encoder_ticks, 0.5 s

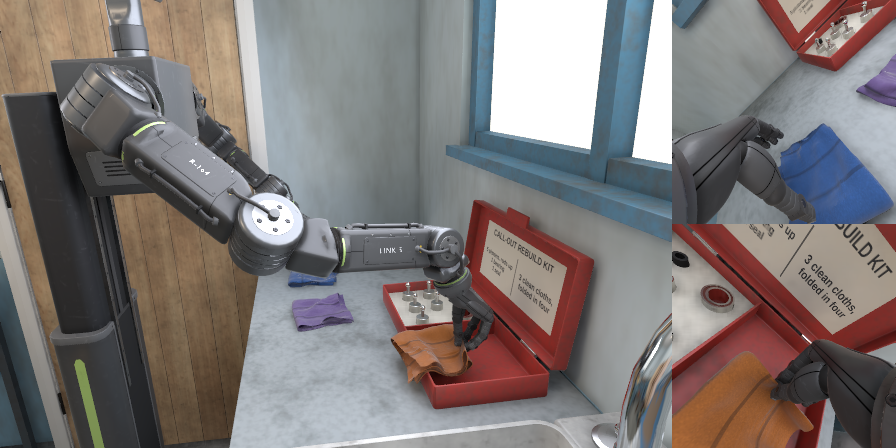R joints 46 24 -49 54 38 -58 23, 627 -225 65, -21 0 -98, 98 0 -21, 0, tips 13 32 106, 17 45 106, 3 44 107, -10 39 102, -23 40 92. L joints 8 71 -56 124 5 -51 77, 369 276 81, 0 0 -100, -100 -1 0, 81, tips 12 10 103, 18 -89 104, 3 -89 105, -11 -90 102, -23 -87 86. Torso joints 851. Base. Camera 348 -926 514, 8 96 -28, 99 -9 -5
2574,2318,1486,2667,2480,1390,2308,0,13,32,106,17,45,106,3,44,107,-10,39,102,-23,40,92,2142,2850,1414,3463,2100,1462,2921,81,12,10,103,18,-89,104,3,-89,105,-11,-90,102,-23,-87,86,851,0,0,2048

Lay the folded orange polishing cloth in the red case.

2585,2303,1487,2634,2478,1411,2297,0,16,65,90,16,26,98,4,33,101,-10,39,102,-23,40,92,2141,2850,1414,3463,2100,1462,2921,81,13,11,103,18,-89,104,3,-90,105,-11,-90,102,-23,-88,86,851,0,0,2048
